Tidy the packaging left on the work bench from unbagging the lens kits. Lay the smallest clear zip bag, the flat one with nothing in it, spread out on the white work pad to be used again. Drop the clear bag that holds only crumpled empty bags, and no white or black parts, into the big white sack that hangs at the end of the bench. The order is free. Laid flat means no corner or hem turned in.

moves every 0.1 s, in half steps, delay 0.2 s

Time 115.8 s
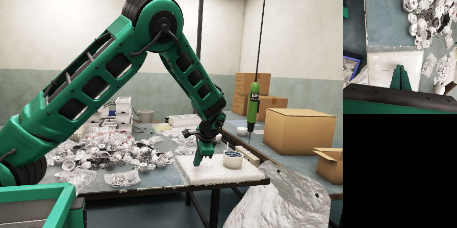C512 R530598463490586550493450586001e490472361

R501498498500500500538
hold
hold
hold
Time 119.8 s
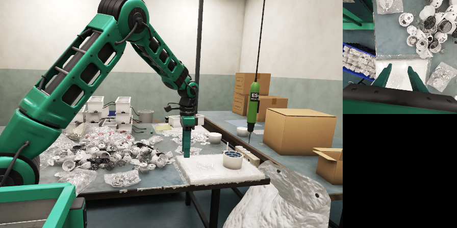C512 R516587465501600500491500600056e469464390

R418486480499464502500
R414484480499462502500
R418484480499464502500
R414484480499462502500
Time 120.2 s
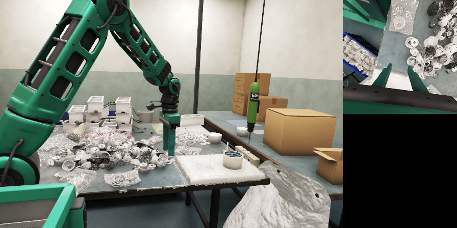C512 R498584461501600500463500593056e457456385

R416484479499462502500
R416484481499464502500
R416484479499464502500e470490496
R416486479499462502500e472492495
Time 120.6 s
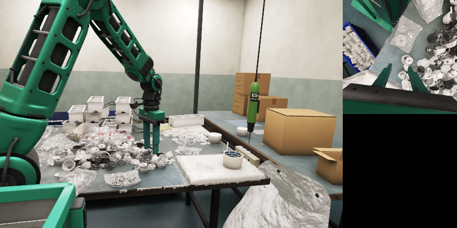C512 R479581457501600500438500578056e446449380

R416484479500462500500e470492496
R418484480500464500500
R416484479499464502500
R415486478499464502500
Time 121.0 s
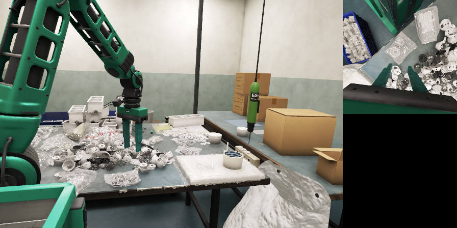C512 R460579453501600500418501558056e434445373

R410488479499464502500
R410498479499470502500
R404508477499478502500
R415516478499490502500
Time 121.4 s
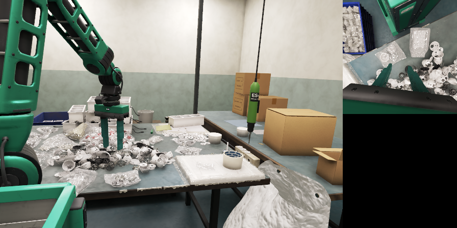C512 R441577449501600500406501534056e422442367

R425522480
R440520485
R454514487
R475506492
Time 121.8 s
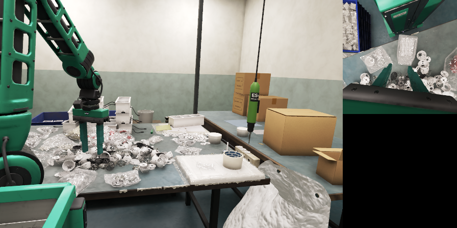C512 R423581444500600499404500527056e416441364

hold
hold
R503498497
R503502499500498500500
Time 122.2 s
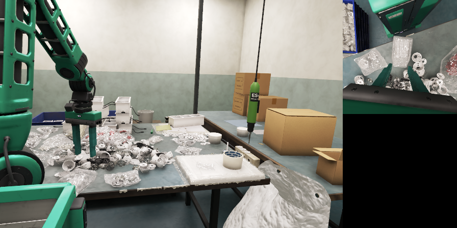C512 R418583443500600499404500527056e415441365

R499524502
R498548506502496501500
R501566504e578526595
R500568500e579532600
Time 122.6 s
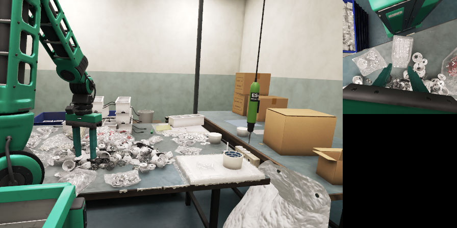C512 R418587444500600499403500526056e417442367

R500564500
R499550497
R501538498
R501528498
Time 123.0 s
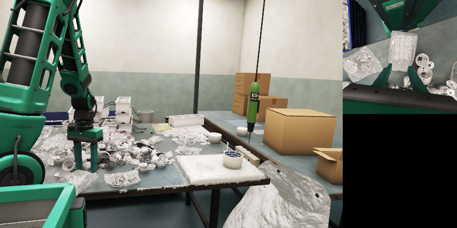C512 R418601445500600500403500525056e429446381

R501514498
hold
hold
hold
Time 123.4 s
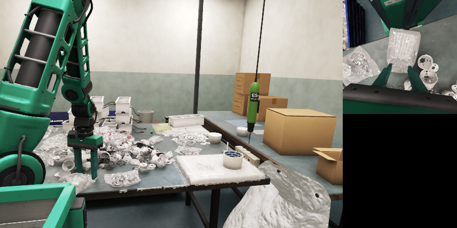C512 R418607445500600500403500525056e433449388

R501496498500498500500
R501496498500498500490
R501498498500500500490
R501498498500500500490
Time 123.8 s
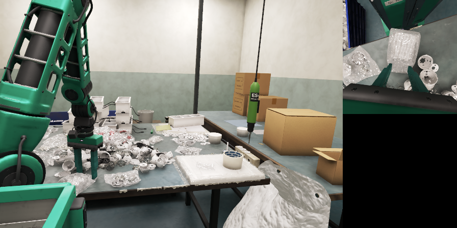C512 R418607445500600500403500524056e433449388

hold
R501496498502500501490
R501498498502500501490
R501498496500500500490
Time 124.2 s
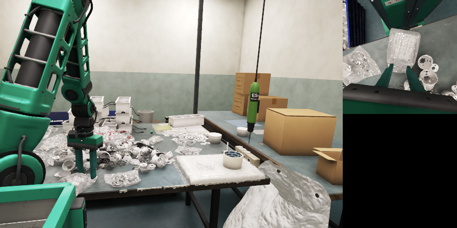C512 R418607445500600500403500524036e433449388

R503498497500500500490
R503496499500500500490
hold
R501498498500500500490
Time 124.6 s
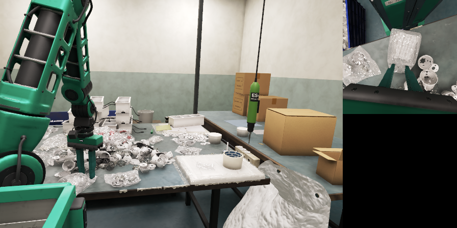C512 R418607445500600500403500524035e433449388

R501498498500500500490
R501498498500500500490
hold
R501496498500500500491
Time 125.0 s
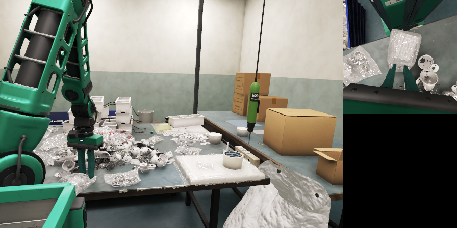C512 R418607445500600500403500524026e433449388

R501496498500500500492
R501498498502500501492
hold
hold
R501498496500500500495
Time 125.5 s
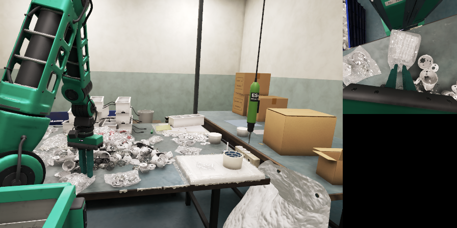C512 R418607445500600500403500524012e433449388

hold
R501498498
R501492498
R502468494
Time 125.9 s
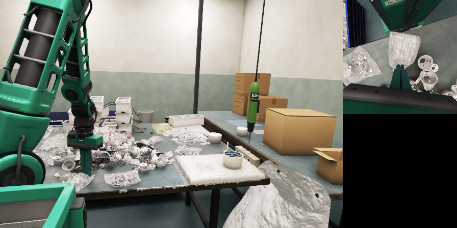C512 R418607445500600500403500524002e433449388

R503440490
R506416487
R514406483
R524406478
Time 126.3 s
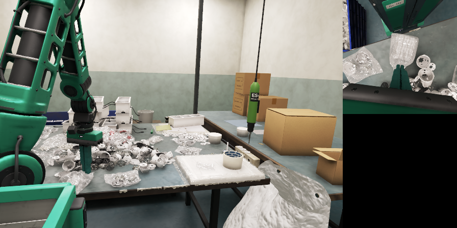C512 R418600444500600501403500524002e428446381

R533414475
R535424476
R530440480
R517464487
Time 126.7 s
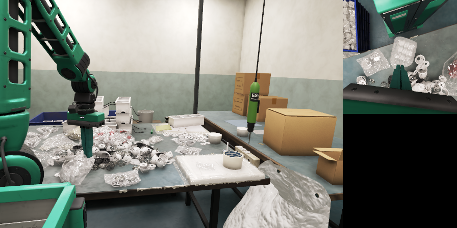C512 R423581440500600501403500524002e411441360

hold
hold
hold
hold
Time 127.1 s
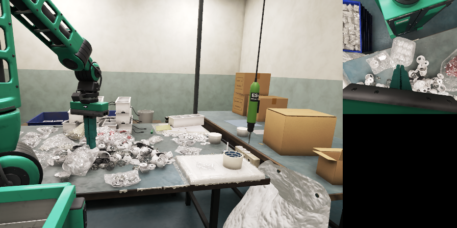C512 R427573438500600500403500524002e405441354

R503498497
hold
hold
R505498497501500498500
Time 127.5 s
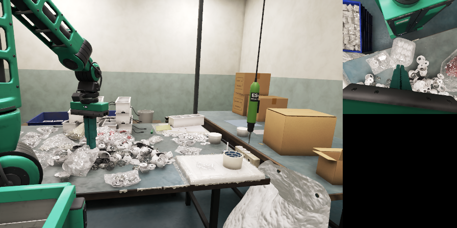C512 R427573438500600500403500524002e405441354

R530496497503500499500
R562492497507500498500
R587490497511498499500
R602490496511498497500
R607492495512498496500
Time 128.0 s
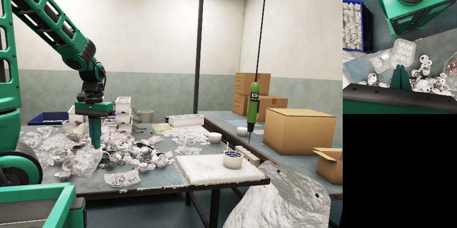C512 R435572438500600504403499524002e406441354

R609490494512498496500
R609490496512498496500
R606490497512500496500
R606490497511500497500
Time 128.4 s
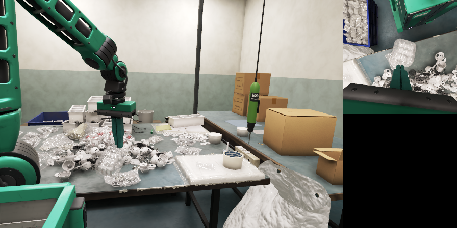C512 R456571438502599512402499522002e410441355

R606490497511498497500
R607492495512498496500
R606490497514498496500
R608490498513498498500e577512517
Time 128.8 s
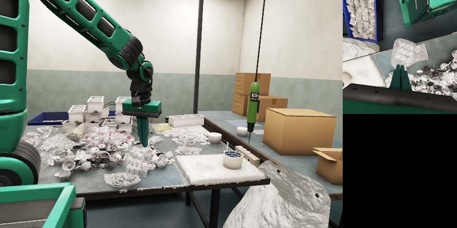C512 R482569437503598521402499520002e422441359

R607490495511498497500e580514513
R607490495512500496500
R606490497514498496500
R606490497514498496500
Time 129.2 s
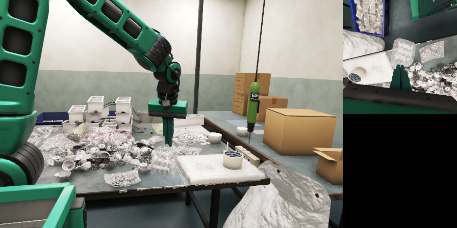C512 R503567437504596529402499519002e433443361

R608490498513500498500
R608490498513500498500
R606490497514498496500
R606490497514498496500e582536500
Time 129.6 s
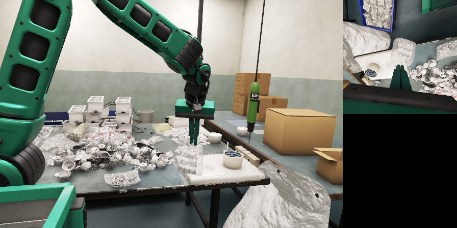C512 R529565437506592539402498518002e453449361

R609490496514498496500e583542496
R606488497514498496500e581544497
R608488498514498496500
R606490497511500497500
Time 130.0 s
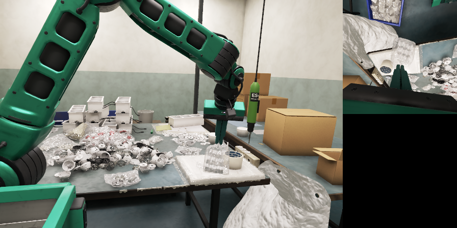C512 R550563437506588546401499516002e466455359

R606490497513500498500
R608490498514498496500
R609490496514498496500
R606488499514500496500
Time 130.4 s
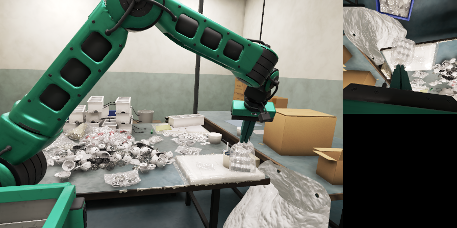C512 R573561437507584554401499515002e484467356

R606490499514498496500
R608492499513498498500
R604498503511500497500
R595506506509500497500
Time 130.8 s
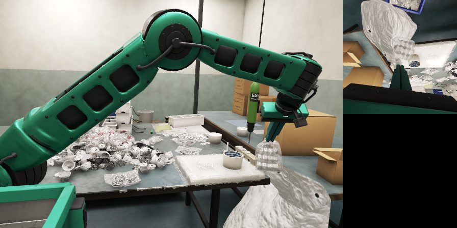C512 R600559436508578562401500512002e508493351

R584512508e557628552
R561514507e536596558
R535508507e515556556
R525504506e507542555
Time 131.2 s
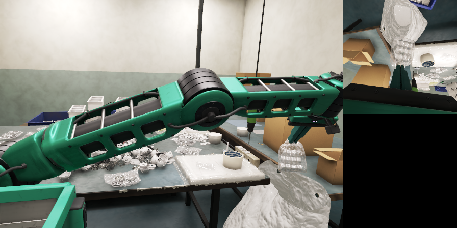C512 R617560437508574566401500512002e519516355

R523504506e505544567
R522506503e500546582
R511506504e497530568
Re495510541
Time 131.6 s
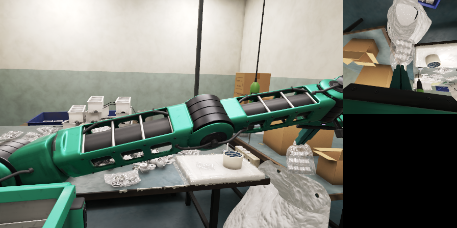C512 R624562438508574567401501512002e522528364

hold
R501498498
hold
hold
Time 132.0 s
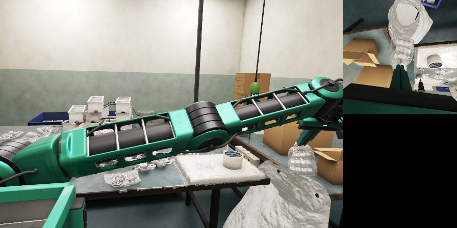C512 R625563438509574566401501512002e522532371

R504516495e498482487
R502540492
R499560489502500501500
R499576491
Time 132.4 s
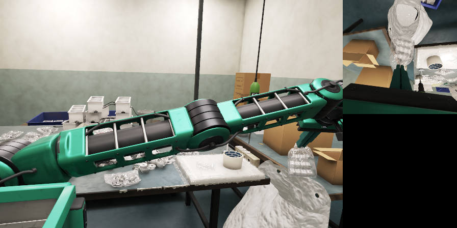C512 R625565438508575566401500512002e522530369

R500586494
R499586496
R501580498
R501572498
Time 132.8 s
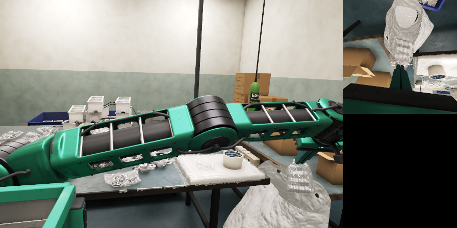C512 R625583437508574567401500512002e522527357

R501562498
R501552498
R501532498499500502500
R501512498
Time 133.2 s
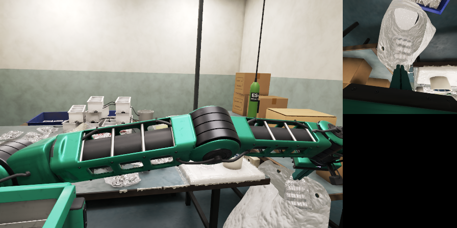C512 R625598436508574567401500512002e524532355

hold
hold
R500498500500500500540
R500498500500500500540
R501498498500500500540
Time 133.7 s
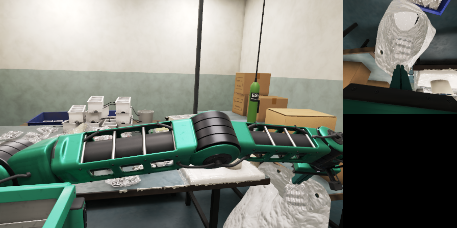C512 R625601436508574566401499512002e524535355

R501498498500500500540
R501498498500500500524
hold
hold
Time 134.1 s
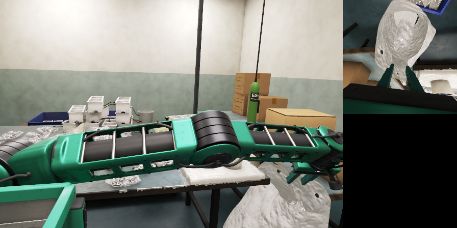C512 R625601437508575566401500512042e524534355

hold
hold
R499486496494500500500
R501468490485500501500
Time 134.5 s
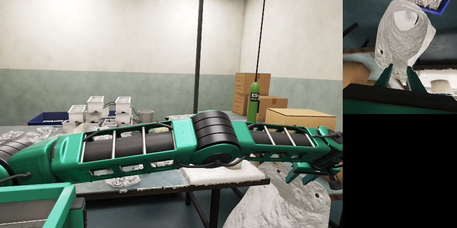C512 R625601436508575566401500512050e524534355

R502460488480500502500
R501466490482500503500
R501468492485500501500
R503470490485500501500
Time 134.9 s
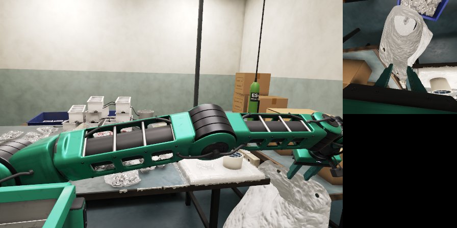C512 R625595435507581558401500512050e523532361

R500472494487500502500e495564585
R494488498e495548559
R497496497497500501500e497520528
hold
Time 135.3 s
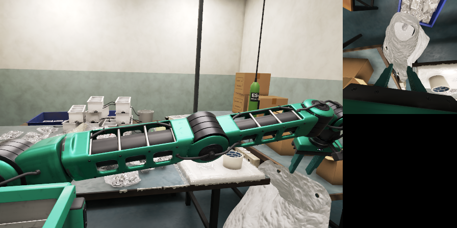C512 R625589434506586550401500512050e523538373

hold
hold
hold
hold
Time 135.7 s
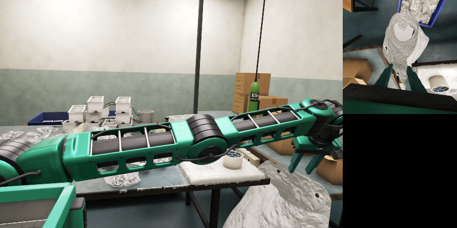C512 R625589433506587549401500512050e523541375

hold
hold
hold
hold
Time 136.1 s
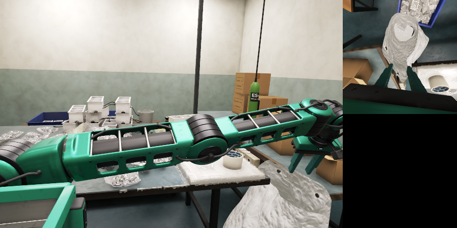C512 R625589433506587549401500512050e523541375

R497490497e495446484
R487484494
R483476488
R481482494
R482478492
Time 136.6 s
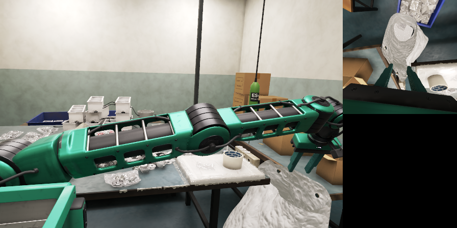C512 R623587433506587549401500512050e522530369

R467464485
R447446481
R440436478
R444444479
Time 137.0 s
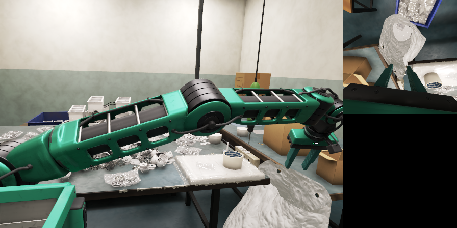C512 R618582432506587549401500512050e518515361

R453452483
R463462486
R477478493
R493492496
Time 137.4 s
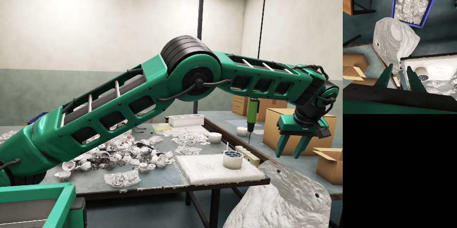C512 R606570427506587549401500512050e509495351

hold
hold
hold
hold
